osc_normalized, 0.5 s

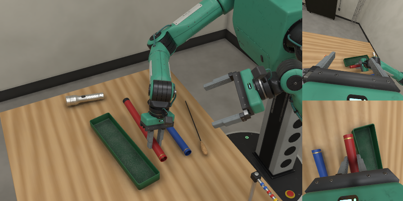R 607 169 877, 22 21 -95, 96 12 25, 27. L 507 376 1203, 83 -33 -45, -23 -94 25, 110. Camera 877 1006 1843, -23 -72 -65, -94 33 -3

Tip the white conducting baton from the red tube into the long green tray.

[0.308, -0.105, 0.046, -0.052, -0.475, 0.178, 1.00, 0.000, 0.000, 0.000, 0.000, 0.000, 0.000, -1.00]
